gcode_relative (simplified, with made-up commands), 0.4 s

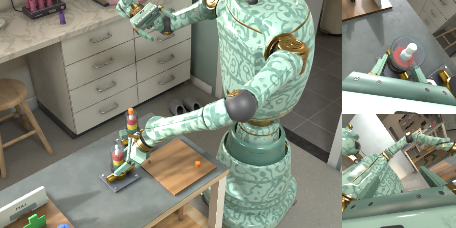R 386 -148 364, -33 94 -7, 87 28 -40, 110. L 679 181 62, 61 -27 -75, -39 -92 1, 59. Camera 939 1280 1141, -30 -73 -61, -92 38 -1

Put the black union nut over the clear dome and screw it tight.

T1 G91 G1 X0.2 Y0.3 Z0.0
T2 G91 G1 X1.4 Y-0.8 Z1.7 A-0.2 B-0.2 C-15.8 S55.3
